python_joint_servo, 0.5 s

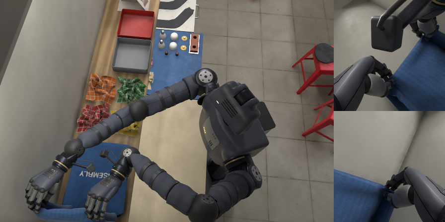R joints 89 -6 -40 34 85 -21 -28, 807 112 788, 58 65 -49, 45 25 86, 3, tips 18 42 123, 23 60 127, 4 58 126, -12 53 122, -28 53 109. L joints 135 14 -125 95 43 -101 90, 641 186 788, 51 70 -51, -56 -18 -81, 0, tips 18 -44 121, 20 -61 126, 4 -58 125, -12 -53 122, -28 -55 109. Torso joints 929. Base. Camera 438 308 1784, -13 -37 -92, -95 31 1
right.servo_j([1.552, -0.102, -0.701, 0.585, 1.483, -0.371, -0.490])
right.gripper.move(0.003)
right.move_thumb(0.018, 0.042, 0.123)
right.move_index(0.023, 0.060, 0.127)
right.move_middle(0.004, 0.058, 0.126)
right.move_ring(-0.012, 0.053, 0.122)
right.move_little(-0.028, 0.053, 0.109)
left.servo_j([2.363, 0.249, -2.185, 1.655, 0.756, -1.768, 1.578])
left.gripper.move(0.000)
left.move_thumb(0.018, -0.044, 0.121)
left.move_index(0.020, -0.061, 0.126)
left.move_middle(0.004, -0.058, 0.125)
left.move_ring(-0.012, -0.053, 0.122)
left.move_little(-0.028, -0.055, 0.109)
torso.move(0.929)
base.move(0.000, 0.000, 0.000)

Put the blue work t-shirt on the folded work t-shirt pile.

right.servo_j([1.517, -0.062, -0.738, 0.637, 1.556, -0.388, -0.521])
right.gripper.move(0.000)
right.move_thumb(0.018, 0.065, 0.112)
right.move_index(0.020, 0.041, 0.119)
right.move_middle(0.005, 0.050, 0.122)
right.move_ring(-0.012, 0.051, 0.122)
left.servo_j([2.333, 0.236, -2.185, 1.679, 0.750, -1.809, 1.630])
left.move_thumb(0.018, -0.062, 0.113)
left.move_index(0.020, -0.043, 0.119)
left.move_middle(0.004, -0.052, 0.121)
torso.move(0.931)
